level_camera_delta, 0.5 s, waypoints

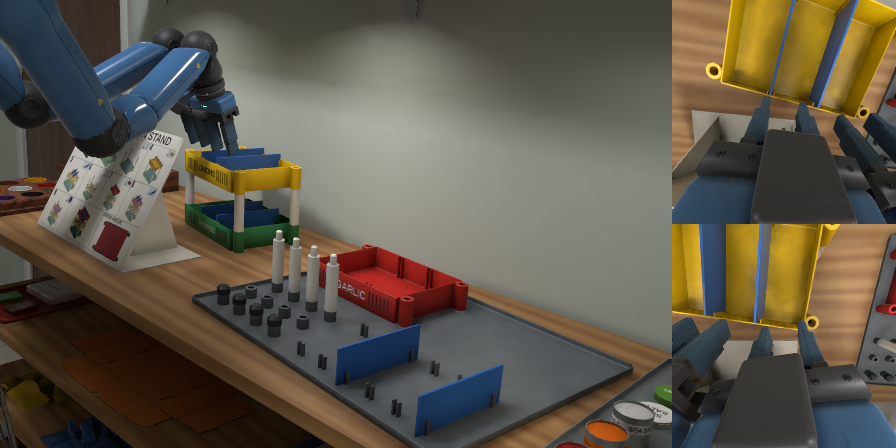R -229 293 1624, 21 94 27, 79 0 -61, 38. L -298 294 1710, 27 94 21, 64 -1 -77, 38. Base. Camera 527, 2 27 96, 100 -6 0

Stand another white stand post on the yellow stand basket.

R501500499500500500500 L500500499500500500500 B467409501
